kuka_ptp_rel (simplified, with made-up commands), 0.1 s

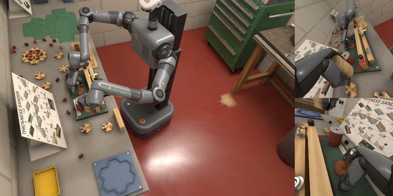R joints 81 60 -86 107 79 -37 47, 602 -26 27, -17 26 -95, 87 48 -2, 29, tips 14 16 110, 27 79 115, 6 44 69, -13 40 61. L joints 63 52 -27 78 99 -94 -45, 639 214 156, 0 0 -100, -17 99 0, 44, tips 16 -16 123, 26 -77 125, 6 -77 125, -15 -70 121. Torso joints 548. Base. Camera 879 948 1230, -41 -45 -80, -80 59 8

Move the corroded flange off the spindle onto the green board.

R: PTP_REL {A1 0.02, A2 0.08, A3 0.03, A4 0.07, A5 0.05, A6 -0.02, A7 -0.03}
R: GRIP(14.6)
L: GRIP(29.7)
